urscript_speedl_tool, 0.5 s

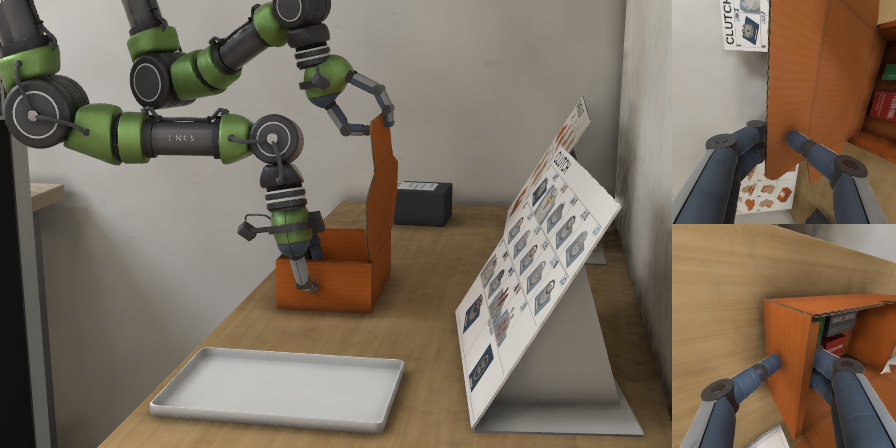R -40 435 1468, 23 85 47, 5 -49 87, 6, tips 0 -11 144, 12 13 146, -12 12 146. L 73 211 1610, 77 62 -17, -60 79 13, 3, tips 0 11 143, 12 -10 146, -12 -9 146. Base. Camera 1367, 0 23 97, 100 1 0

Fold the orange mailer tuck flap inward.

speedl(in_tool([0.000, 0.000, 0.000, 0.00, 0.00, 0.00]), a=5) # right
rq_move(255) # right
set_thumb([0.000, 0.000, 0.000]) # right
set_index([0.000, -0.002, 0.000]) # right
set_middle([0.000, 0.000, 0.000]) # right
speedl(in_tool([0.002, 0.011, -0.014, 0.04, 0.00, 0.01]), a=5) # left
rq_move(255) # left
set_thumb([0.000, 0.002, 0.003]) # left
set_index([0.000, 0.004, -0.002]) # left
set_middle([0.000, 0.004, -0.001]) # left
set_base([0.000, 0.000, 0.000])
